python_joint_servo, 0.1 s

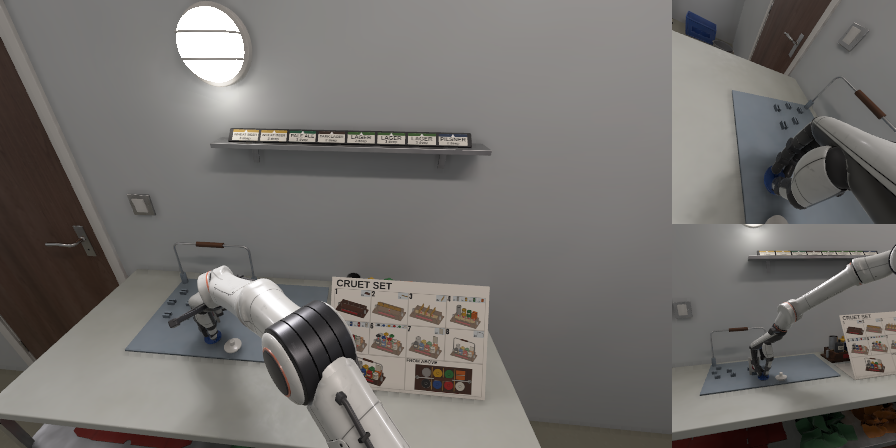R joints -46 53 64 -5 31 -11, 619 606 47, -1 -1 -100, 68 73 -1, 4, tips 22 54 177, 34 77 178, 9 81 178, -14 58 82, -31 58 74. Torso joints 572. Base. Camera 33 167 784, 87 7 -49, 8 -100 0
arm.servo_j([-0.795, 0.931, 1.109, -0.096, 0.537, -0.197])
arm.gripper.move(0.004)
arm.move_thumb(0.022, 0.054, 0.177)
arm.move_index(0.034, 0.077, 0.178)
arm.move_middle(0.009, 0.081, 0.178)
arm.move_ring(-0.014, 0.058, 0.082)
arm.move_little(-0.031, 0.058, 0.074)
torso.move(0.572)
base.move(0.000, 0.000, 0.000)

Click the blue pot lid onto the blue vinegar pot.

arm.servo_j([-0.795, 0.919, 1.106, -0.101, 0.554, -0.201])
arm.gripper.move(0.000)
arm.move_thumb(0.022, 0.062, 0.174)
arm.move_index(0.033, 0.073, 0.177)
arm.move_middle(0.009, 0.076, 0.176)
arm.move_ring(-0.015, 0.059, 0.081)
arm.move_little(-0.031, 0.059, 0.072)
